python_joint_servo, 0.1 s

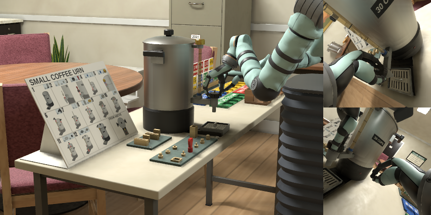R joints 23 45 -53 114 -3 -45 92, 451 -96 132, 38 38 -84, 86 18 48, 0, tips 12 40 103, 21 40 101, 2 41 103. L joints 32 -3 -38 96 51 -164 156, 430 41 148, -1 0 -100, -67 -74 1, 31, tips 12 -18 104, 21 -62 105, 5 -62 106. Torso joints 310. Base. Camera -286 1744 548, 47 -85 -24, -88 -48 0
right.servo_j([0.397, 0.783, -0.930, 1.997, -0.061, -0.782, 1.601])
right.gripper.move(0.000)
right.move_thumb(0.012, 0.040, 0.103)
right.move_index(0.021, 0.040, 0.101)
right.move_middle(0.002, 0.041, 0.103)
left.servo_j([0.560, -0.050, -0.669, 1.668, 0.885, -2.861, 2.726])
left.gripper.move(0.031)
left.move_thumb(0.012, -0.018, 0.104)
left.move_index(0.021, -0.062, 0.105)
left.move_middle(0.005, -0.062, 0.106)
torso.move(0.310)
base.move(0.000, 0.000, 0.000)

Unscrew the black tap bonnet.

right.servo_j([0.397, 0.783, -0.930, 1.998, -0.061, -0.783, 1.601])
right.move_thumb(0.011, 0.036, 0.104)
right.move_index(0.021, 0.039, 0.101)
right.move_middle(0.001, 0.042, 0.103)
left.servo_j([0.568, -0.022, -0.695, 1.687, 0.895, -2.839, 2.704])
left.gripper.move(0.033)
left.move_thumb(0.012, -0.017, 0.104)
left.move_index(0.021, -0.063, 0.105)
left.move_middle(0.005, -0.064, 0.106)
